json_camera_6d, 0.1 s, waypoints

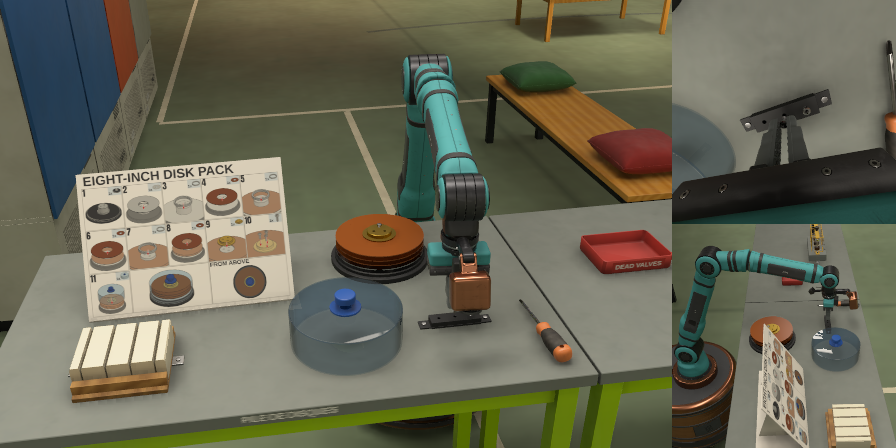R 232 149 1330, 3 88 47, 100 -3 -1, 10. Base. Camera 814, -3 -88 -47
{"arm": {"position": [0.232, 0.149, 1.330], "rotation": [-0.004, -0.469, 0.883, 1.000, -0.028, -0.010], "gripper": 0.010}, "base": [0.000, 0.000, 0.000]}

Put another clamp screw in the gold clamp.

{"arm": {"position": [0.200, 0.086, 1.366], "rotation": [0.002, -0.471, 0.882, 0.999, -0.032, -0.020], "gripper": 0.000}, "base": [0.000, 0.000, 0.000]}
